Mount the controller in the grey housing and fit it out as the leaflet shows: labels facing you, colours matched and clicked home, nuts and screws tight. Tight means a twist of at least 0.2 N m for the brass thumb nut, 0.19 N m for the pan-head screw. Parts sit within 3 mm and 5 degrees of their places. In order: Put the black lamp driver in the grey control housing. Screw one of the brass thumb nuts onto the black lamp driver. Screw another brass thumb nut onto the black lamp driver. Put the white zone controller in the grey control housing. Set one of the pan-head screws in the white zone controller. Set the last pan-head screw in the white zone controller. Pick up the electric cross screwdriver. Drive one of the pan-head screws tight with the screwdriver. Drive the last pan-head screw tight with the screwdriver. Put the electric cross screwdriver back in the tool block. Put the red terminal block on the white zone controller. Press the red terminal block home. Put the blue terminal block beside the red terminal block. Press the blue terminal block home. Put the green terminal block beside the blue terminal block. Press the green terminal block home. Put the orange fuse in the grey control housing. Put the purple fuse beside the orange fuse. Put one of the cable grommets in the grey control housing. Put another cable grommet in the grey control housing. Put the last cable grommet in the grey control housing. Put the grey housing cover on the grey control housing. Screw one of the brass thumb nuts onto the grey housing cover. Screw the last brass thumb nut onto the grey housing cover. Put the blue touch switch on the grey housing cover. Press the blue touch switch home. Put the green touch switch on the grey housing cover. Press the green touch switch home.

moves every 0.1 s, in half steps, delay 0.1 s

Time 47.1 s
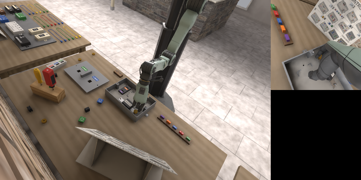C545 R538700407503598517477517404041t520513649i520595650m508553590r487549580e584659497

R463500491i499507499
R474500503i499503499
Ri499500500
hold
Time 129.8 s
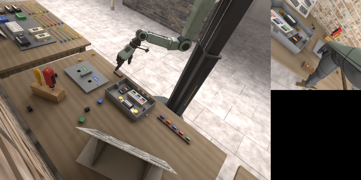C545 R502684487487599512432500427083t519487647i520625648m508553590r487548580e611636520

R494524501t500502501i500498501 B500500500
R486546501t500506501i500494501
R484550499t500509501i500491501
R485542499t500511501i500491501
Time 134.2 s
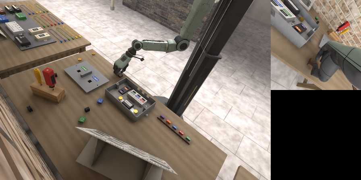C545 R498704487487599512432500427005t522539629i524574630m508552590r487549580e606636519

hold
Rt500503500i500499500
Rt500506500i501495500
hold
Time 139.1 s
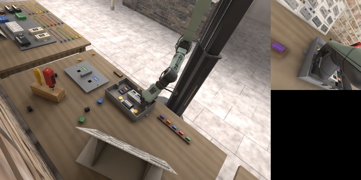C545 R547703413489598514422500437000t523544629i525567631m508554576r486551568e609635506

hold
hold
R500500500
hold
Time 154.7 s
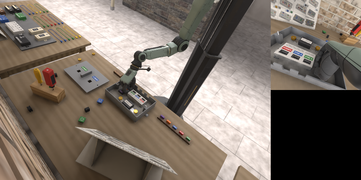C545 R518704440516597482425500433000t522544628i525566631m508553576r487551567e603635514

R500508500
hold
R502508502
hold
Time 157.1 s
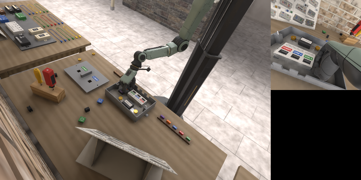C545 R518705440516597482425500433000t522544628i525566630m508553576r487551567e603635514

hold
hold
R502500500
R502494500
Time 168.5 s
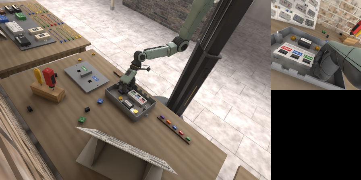C545 R518704441516597482425500433000t522545629i525566631m508554576r487552567e603635514

R504496497
R504500499
R502504500
hold
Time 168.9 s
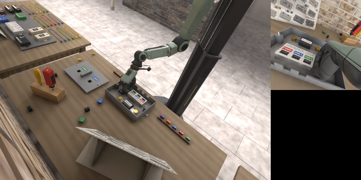C545 R518704440516597482425500433000t522545629i525566631m508554576r487552567e604635514

R500504498
hold
hold
hold
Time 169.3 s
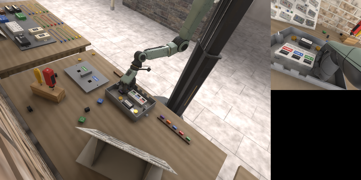C545 R518704440516597482425500433000t522545629i525566631m508554576r487552567e603635514

R500498500
R498496500
R496494501
R495496503
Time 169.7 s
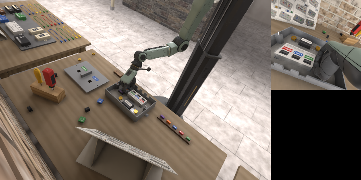C545 R518704440516597482425500433000t522545629i525566631m508554576r487552567e603635514

R496500503
R498504500
R498506500
R500504500
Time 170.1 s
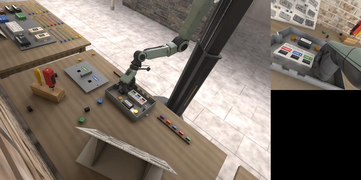C545 R517704440516597482426500433000t522545629i525566631m508554576r487552567e603635514

R500502500
hold
hold
R500504500
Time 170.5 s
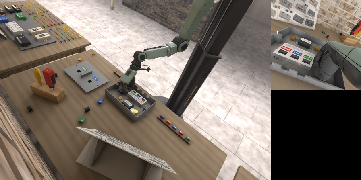C545 R517704440516597482425500433000t522545629i525566631m508554576r487552567e603635514

R500506500
R502508500502500500500
R502510500
hold
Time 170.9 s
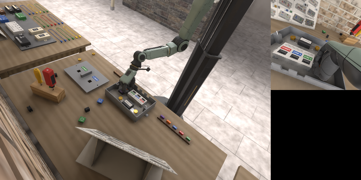C545 R517705440516597483425500433000t522545628i525566631m508554576r487552567e602635514

hold
hold
R504506501
R504504501
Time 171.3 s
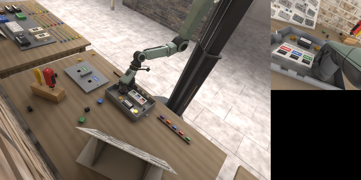C545 R517705440516597483425500433000t522545628i525566631m508554576r487552567e602635513

R504504501
hold
hold
R500506502
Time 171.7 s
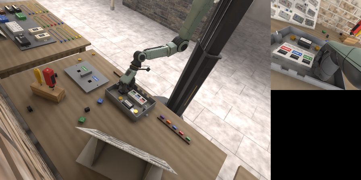C545 R517705440516597483425500433000t522545628i525566631m508554576r487552567e602635513

R500506500t501503499i501495497
R502504498
R504504497
R506504499
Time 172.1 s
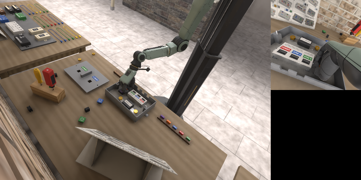C545 R517705440516597483425501433000t522545628i525566631m508554576r487552567e602635513

hold
R502506500
R500508500
hold
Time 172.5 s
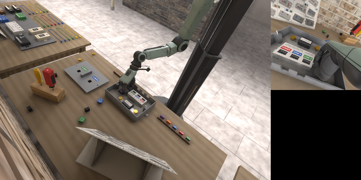C545 R517705440516597483425500433000t522545628i525566631m508554576r487552567e602635513

hold
hold
hold
R504502499
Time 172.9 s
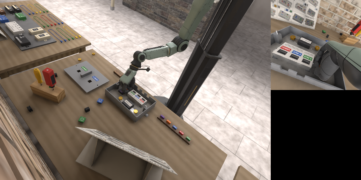C545 R517705440516597483425500433000t523545628i525566631m508554576r487552567e602635513

R504498501
R500496502
R498494502
R498494502
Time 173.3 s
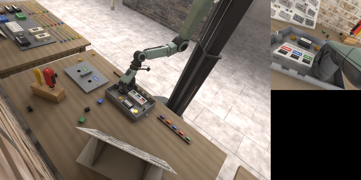C545 R517704441516597483425501433000t523544629i525565631m508554576r487552567e603635514

R497498505
hold
hold
hold
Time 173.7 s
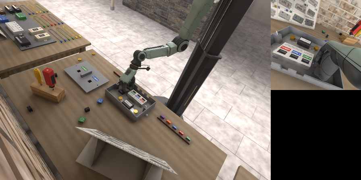C545 R517704441516597483425501433000t522544629i525565631m508554576r487552567e603635514

R498500502
R497500505
R497502505
hold
R500504500
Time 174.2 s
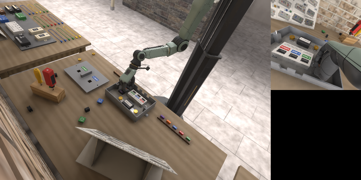C545 R516704442516597483425501433000t522544629i525565631m508554576r487552567e602635514

R500504500
hold
R500502500
hold
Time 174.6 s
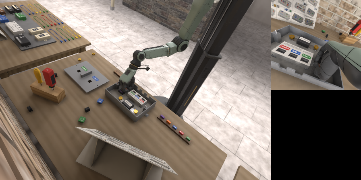C545 R516704442516597483425501433000t522544629i525565631m508554576r487552567e602635514

hold
R500498500
R502496500
R502496498
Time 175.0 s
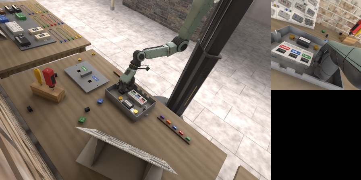C545 R516704442516597483425501433000t522544629i525565631m508554576r487552567e602635514

R503498495
hold
hold
hold
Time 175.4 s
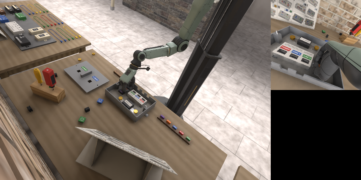C545 R517704441516597483426501433000t522544629i525565631m508554576r487552567e603635514

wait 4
R500500500500502502500
R502502500501500506500
R504502499502500508500
R502500500504500509500
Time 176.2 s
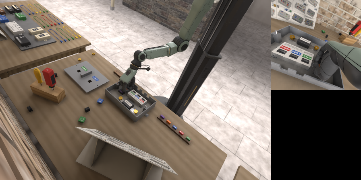C545 R517704441514598483425500434000t522544629i525565631m508554576r487552567e603635514

R502502500504500507500
R502502500501500506500
R502502500501500504500
R500502500
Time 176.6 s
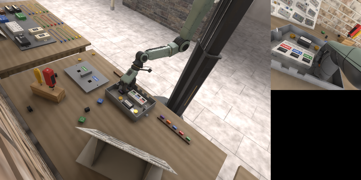C545 R517704441509599485425497434000t522544629i525565631m508554576r487552567e606636515

R500504500
hold
hold
hold
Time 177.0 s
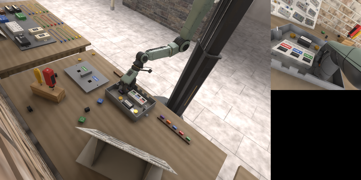C545 R517705441508599486425496434000t522544629i525565630m508554576r487552567e606636515

hold
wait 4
R500502500
hold
R500502500
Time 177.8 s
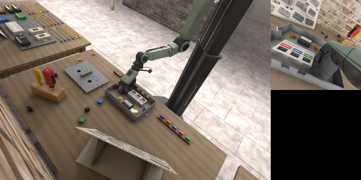C545 R517705441508599486425496434000t522544629i525565630m508554576r487552567e606636515

hold
hold
Rt500502499i500498499
Rt500500501i500499500
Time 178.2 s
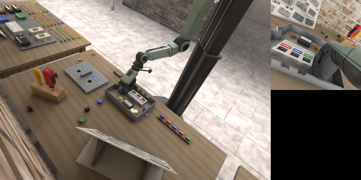C545 R517705441508599486425496434000t522544629i525565630m508554576r487552567e606636515

Rt500499500i500501500
hold
Rt500498500i500502500
Rt500497500i500503500m500500501r500499501
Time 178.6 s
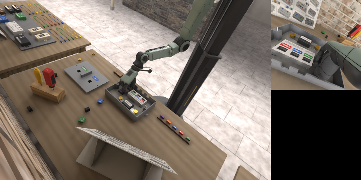C545 R517705441508599486425497434000t522544629i525566631m508554576r487552567e606636515

Rt500495500i499506500m500499505r500498504
Rt500494500
Rm500499503
Rt500495500
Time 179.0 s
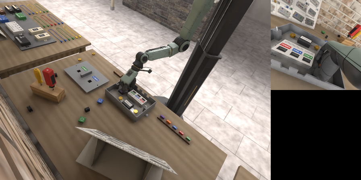C545 R517705441508599486425497434003t523540628i525572631m508553580r487550571e605636515

hold
Rt500496501
hold
Rt500496502
R504482499500500502500
R502450491500496502500
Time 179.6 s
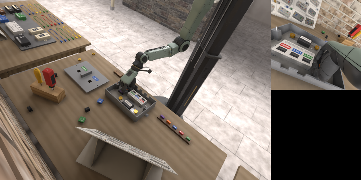C545 R517705441508599486425497433005t523539628i524572631m508553580r487550571e605636515

R500430469501490504500t500499500m500500501r500500501
R497428439501482504500t500503499m500499505r500499504
R496432421503478504500t500504499m500500507r500499506
R494434415503476505500m500500507r500499506
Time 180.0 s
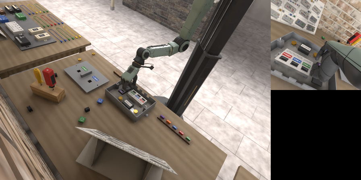C545 R517692434507599487431495428007t523536629i524572631m508553582r487550572e603635512

R496434413503474505500t500502500r500499504
R498434415503474504500r500500503
R497434417503474504500m499500501
R496434415503474504500r500500501
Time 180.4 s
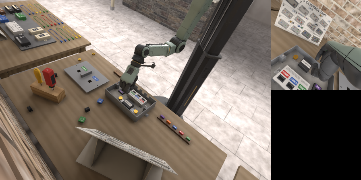C545 R516678415505600492446495416004t523539629i524572631m508553589r487548579e592632502

R496436413503474504500m500500501
R496436415503474504500
R497434417503476504500
R496434415503476504500
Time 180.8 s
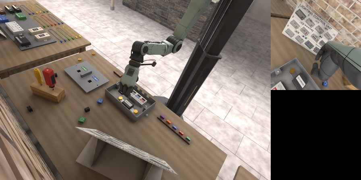C545 R515663396503600495464497407004t523540629i524572631m508553589r487548580e580624487

R497436417503474504500
R497438419503476504500
R497444427503480504500
R498454443502484502500
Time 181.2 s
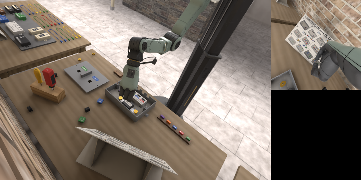C545 R514649378501600499483499401004t523540629i524572631m508553590r487548580e570611471

R498470464500488500500
R499488486
hold
hold
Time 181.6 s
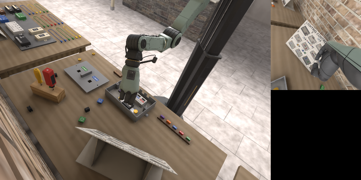C545 R513643369500600501492501400004t523540629i524572631m508553590r487548580e566602463

hold
Rt500499502i499502503m500500501
Rt500492509i499512513m499501514
Rt500477519i500532520m498511537
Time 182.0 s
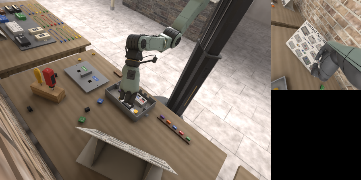C545 R513643369500600500492500400004t523539629i524573631m508553590r487548580e566603463

Rt498457518i505544515m499544555
Rt500457509i505538504m501569544
Rt498473500i506520498m502561521
Rt498488497m502530502
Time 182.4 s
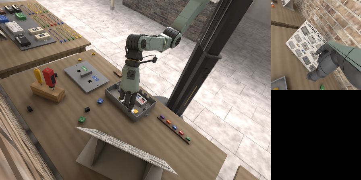C545 R513643369500600500492500400087t522499650i527619651m507592647r487548580e566603463

Rm501511499
hold
Ri501501500
B502500499
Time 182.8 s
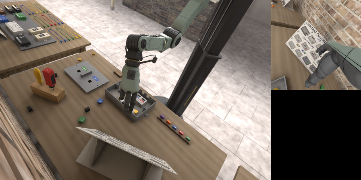C545 R513643369500600500492500400115t520487647i530625649m509625650r487548580e566603463

B509500496
B519500491
R494502501500500500500 B528500486
B536499481
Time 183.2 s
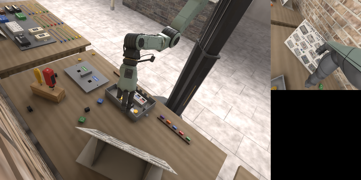C545 R508642370500600500490500400115t520487647i531624650m509626650r487548580e561603464

B544499477
R495500503 B551499476
B555499475
B557499472
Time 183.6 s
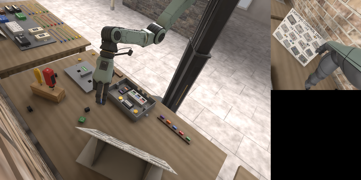C545 R479643379500600500484500401115t520487647i531624650m509626650r487548580e539603469

B558498471
B559498470
R500498502 B557499473
B552499476
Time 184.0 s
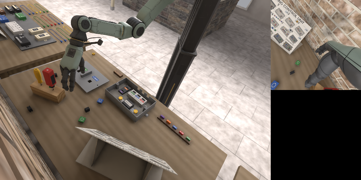C545 R440643395500600500475500403115t520487647i531624650m509626650r487548580e508603479

B547499477
B540499480
B532499484
R506498499 B523499489
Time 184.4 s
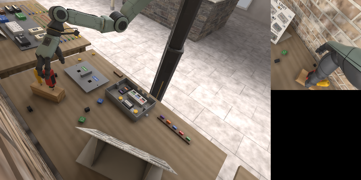C545 R410643409500600500468500405115t520487647i531624650m509626650r487548580e484603488

B514500494
hold
hold
hold
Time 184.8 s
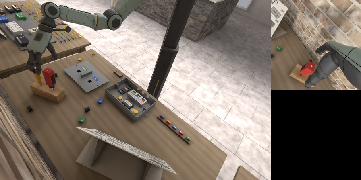C545 R401643414500600500466500406115t520487647i531624650m509626650r487548580e477603491

hold
hold
hold
hold
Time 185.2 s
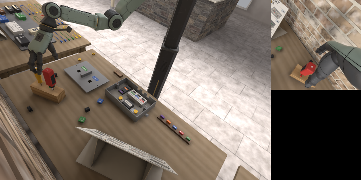C545 R402643414500600500466500406115t520487647i531624650m509626650r487548580e477603491

hold
hold
hold
R495500503t500507501i500498500m500497500
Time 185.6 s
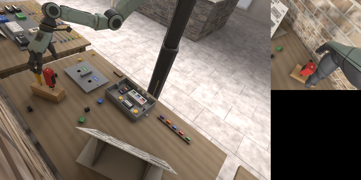C545 R402643414500600500466500406115t520487647i531624650m509626650r487548580e477603491

R491498504500498500500t500511501i500495500m500494500
Rt500513501i500492500m500491500
Rt500511500i500493499m500490500
Rt500511500m500489500
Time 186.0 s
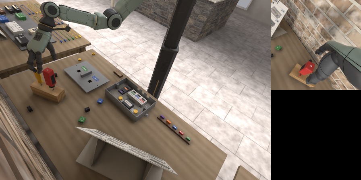C545 R400642414500600500467500406101t520498649i530616652m509620650r487548580e476602491

Rt500511500i500495499m500489500
Rt500511500i500493499m500489500
Rt500506500i500491500m500489500
Rt500504500i500490500m500489500
